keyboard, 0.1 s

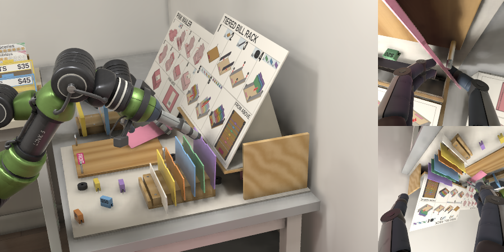R -79 450 1001, 33 70 63, -88 0 47, 126, tips 0 -75 146, 12 74 147, -12 74 147. L -93 656 1469, 64 77 -1, -20 18 96, 20, tips 0 19 146, 12 -18 146, -12 -18 147. Base. Camera 691, -2 41 91, 100 5 0

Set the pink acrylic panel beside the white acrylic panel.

L> r1
